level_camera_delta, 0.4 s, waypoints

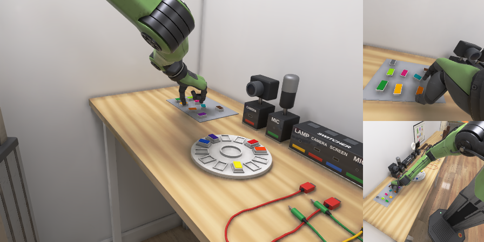R 52 350 961, 0 95 32, 98 -7 21, 29, tips 15 16 125, 15 77 125, 6 43 74, -10 41 66. Base. Camera 1245, 1 41 91, 100 -3 0

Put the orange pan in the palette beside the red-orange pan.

R500511500500500500501t500500500i500500500m500500499r500500500 B500500500
